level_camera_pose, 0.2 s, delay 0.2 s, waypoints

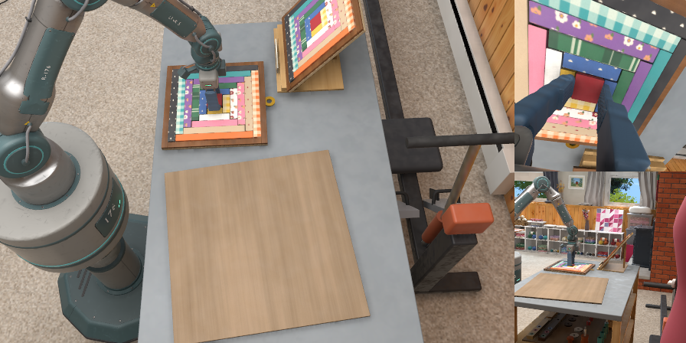R -167 1127 889, 0 100 8, -3 -8 100, 42. Base. Camera 1163, -3 88 48, 100 4 0
R458782472500600508497492600042 B500500500

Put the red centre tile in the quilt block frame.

R458782472500600507496493600048 B500499500
